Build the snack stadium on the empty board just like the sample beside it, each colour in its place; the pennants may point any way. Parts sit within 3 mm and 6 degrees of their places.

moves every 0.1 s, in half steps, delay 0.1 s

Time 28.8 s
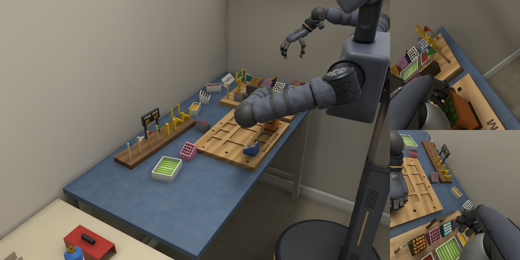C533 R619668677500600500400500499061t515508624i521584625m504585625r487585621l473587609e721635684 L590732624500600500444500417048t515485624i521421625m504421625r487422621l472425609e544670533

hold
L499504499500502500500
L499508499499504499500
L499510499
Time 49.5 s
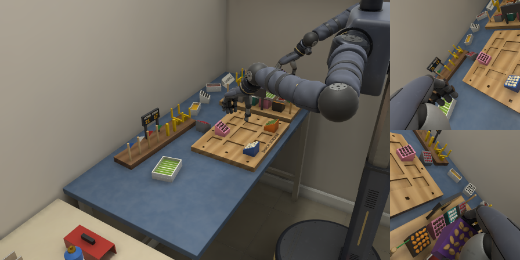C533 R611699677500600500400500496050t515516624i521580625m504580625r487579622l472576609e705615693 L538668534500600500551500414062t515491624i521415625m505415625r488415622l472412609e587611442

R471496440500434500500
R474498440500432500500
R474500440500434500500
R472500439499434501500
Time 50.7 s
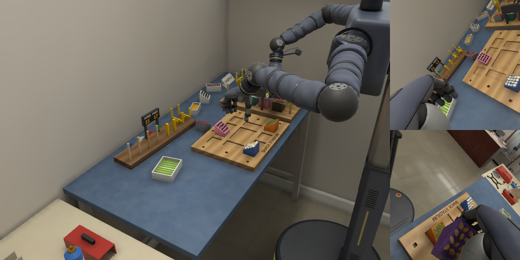C533 R592701640500600500491500400049t515516624i521580625m504580625r487579622l472576609e655626695 L538668534500600500551500414062t515491624i521415625m505415625r488415622l472412609e587611442

R472518442500436500500
R472522442500436500500e399520453
R472526442500436500500e399518443
R471532440500436500500e402522432
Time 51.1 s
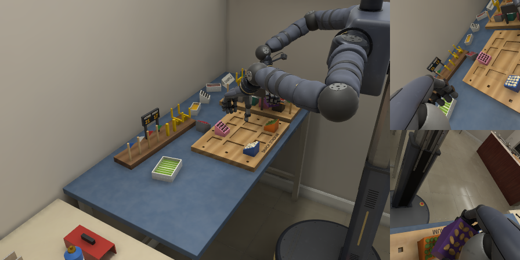C533 R586706625500600500545500411049t515516624i521580625m504580625r487579622l472576609e633631685 L538668534500600500551500414062t515491624i521415625m505415625r488415622l472412609e587611442

R472544442500436500500e410530422
R474556443501436501500e416536411
R479570452501448501500e434540414
R485582465500462500500e456546421
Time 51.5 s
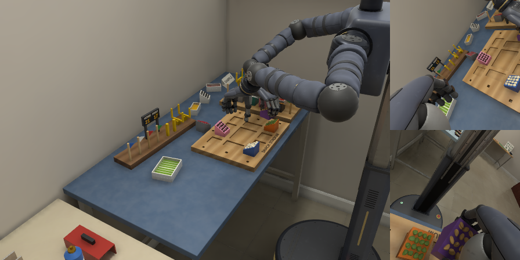C533 R580716614500600500578500437049t515516624i521580625m504580625r487579622l472576609e615639667 L538669534500600500551500414062t515491624i521415625m505415625r488415622l472412609e587611442

R493580483500480500500e478542442
R498566494m501497500r500497499e492532464
R500538500500500503500
R501512501
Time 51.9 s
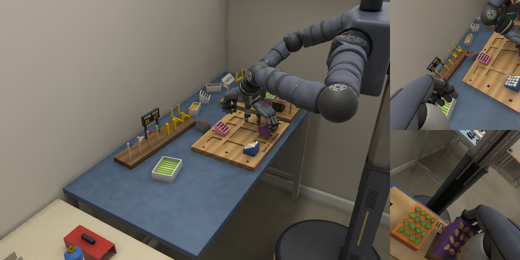C533 R579733611500600500585500448050t515516624i521580625m504580625r487579621l472576609e612646657 L538669534500600500551500414062t515491624i521415625m505415625r488415622l472412609e587612442

hold
R500498500500500500500
hold
hold
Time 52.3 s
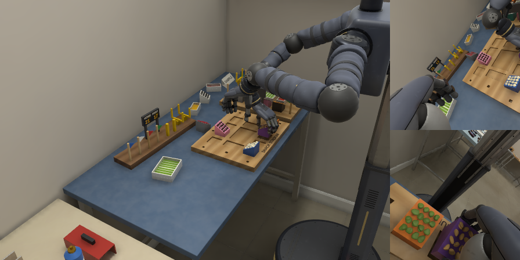C533 R579733611500600500585500448050t515516624i521580625m505580625r487579621l472576609e612646657 L538668534500600500551500414062t515491624i521415625m505415625r488415622l472412609e587612442

R500504500500498500500
R500508500
R500510500501498501500
R500510500501496501500
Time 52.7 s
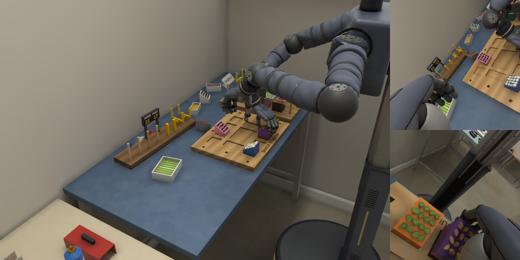C533 R578734611500600500586501449050t515516624i521580625m505580625r487579621l472576609e612647656 L538668534500600500551500414062t515491624i521415625m505415625r488415622l472412609e587612442

R500510500
R500510500
R500510500
R500508500
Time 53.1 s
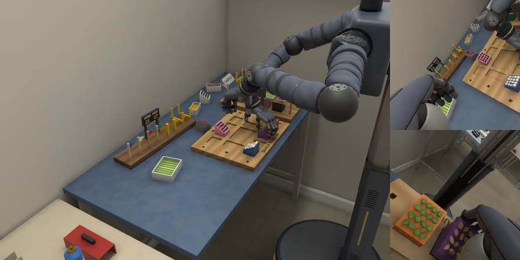C533 R578736611500600501587501450050t515516624i521580625m505580625r487579621l472576609e612649655 L538668534500600500551500414062t515491624i521415625m505415625r488415622l472412609e587612442

R500508500
R500508500
R500506500
hold
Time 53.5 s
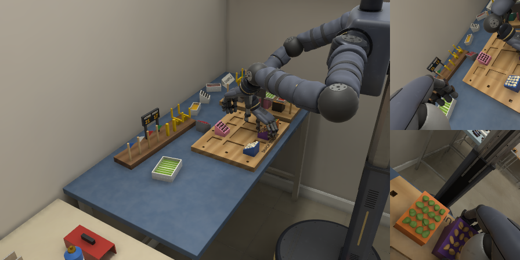C533 R578738611500600501587501450050t515516624i521580625m505580625r487579621l472576609e612650654 L538668534500600500551500414062t515491624i521415625m505415625r488415622l472412609e587612442

hold
Rt500509499i500495500m500498500r500498500
Rt500501500i500499500m500499500r500499500
Rt500499500i500501500m500501500r500501500l500501500
Rt500498500i500503500m500503500r500503500l500503500
Rt500497500i500504500m500504500r500504500l500505500
Rt500494500i500505500m500505500r500505500l500508500
Rt500495500i500502500m500502500
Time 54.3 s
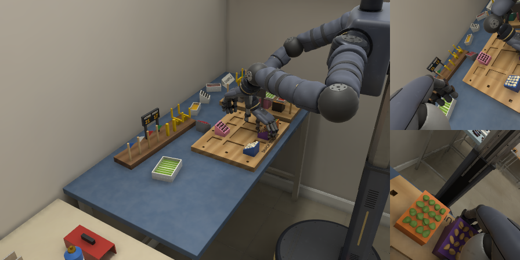C533 R578738611499600501587501450058t515511624i521584625m505584625r487583621l472582609e612650654 L538669534500600500551500414062t515491624i521415625m505415625r488415622l472412609e587612442

Rt500497500
Rl500503500
hold
hold
R500468500
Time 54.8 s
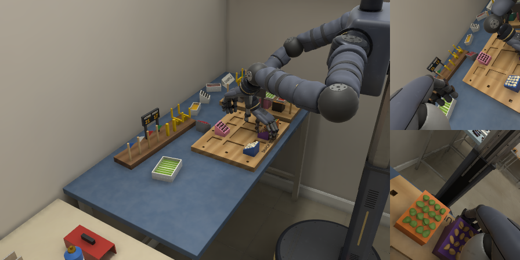C533 R578738611500600501587501450062t515508624i521585625m505585625r487585621l472588609e612650654 L538668534500600500551500414062t515491624i521415625m505415625r488415622l472412609e587612442

R500432500
R501406501e498446542
R501394501e496436541
R500386500
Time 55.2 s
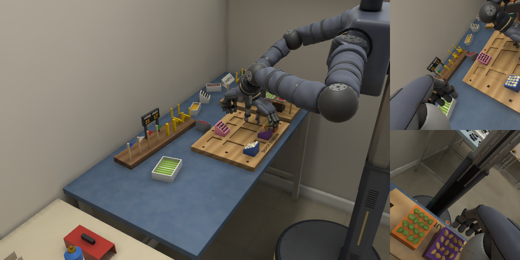C533 R578716611499600501587501450062t515508624i521585625m505585625r487585621l472588609e611639662 L538668534500600500551500414062t515491624i521415625m505415625r488415622l472412609e587612442

R500386500
R500394500e499444525
R500406500
R500424500
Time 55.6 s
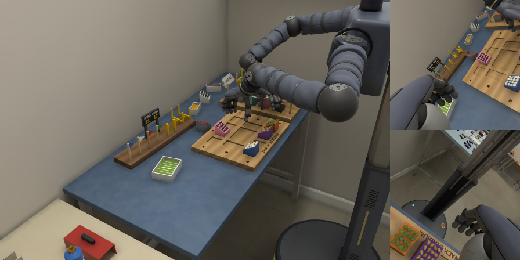C533 R578694611499600501587501450062t515508624i521585625m505585625r487585621l472588609e612627668 L538669534500600500551500414062t515491624i521415625m505415625r488415622l472412609e587612442

R501444501
R500470500
R500490500
hold
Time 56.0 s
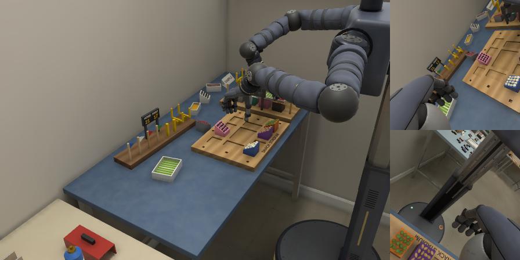C533 R579688611499600501587501450062t515508624i521585625m505585625r487585621l472588609e612623670 L538668534500600500551500414062t515491624i521415625m505415625r488415622l472412609e587612442

hold
B500500499
B500500493
B500500480
B500500465
